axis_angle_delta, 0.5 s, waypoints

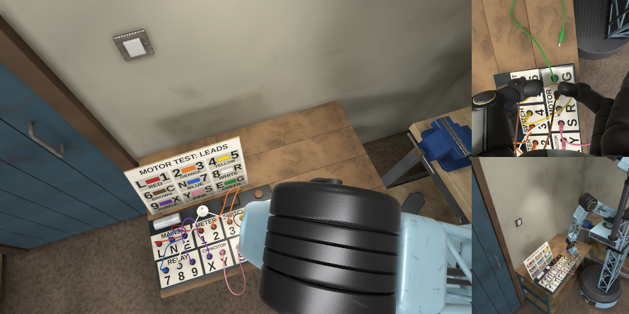R 284 362 180, 12 -31 -94, -99 5 -14, 22, tips 0 -24 158, 30 122 159, 0 22 160, -30 125 157. Camera 108 483 1172, 42 0 -91, -14 -99 -6

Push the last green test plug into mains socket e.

position: -0.5 -9.2 -9.6; rotation: 0.97 0.16 -0.20 35.4; gripper: 2.2; thumb: 0.0 -0.1 0.0; index: 0.0 0.4 -0.4; middle: 0.0 0.0 0.0; ring: 0.0 0.0 0.0
